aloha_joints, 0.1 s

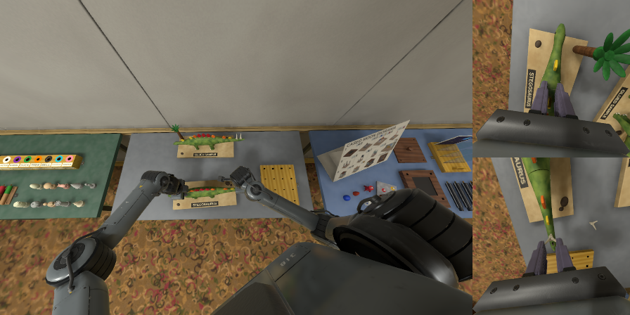R joints -12 7 -26 106 18 -93 129, 329 -134 172, 0 0 -100, 87 -49 0, 22. L joints 59 18 -100 63 -58 -17 13, 478 129 126, 1 -1 -100, 87 -49 1, 17. Torso joints 708. Base. Camera 207 -31 997, 30 -20 -93, -56 -83 0
[1.034, 0.317, -1.750, 1.104, -1.015, -0.298, 0.232, 0.19, -0.212, 0.126, -0.456, 1.858, 0.309, -1.616, 2.250, 0.23, 0.708, 0.000, 0.000, 0.000]

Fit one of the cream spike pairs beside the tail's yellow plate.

[1.011, 0.305, -1.767, 1.079, -0.996, -0.307, 0.222, 0.18, -0.222, 0.123, -0.453, 1.848, 0.309, -1.599, 2.245, 0.23, 0.707, 0.000, 0.000, 0.000]
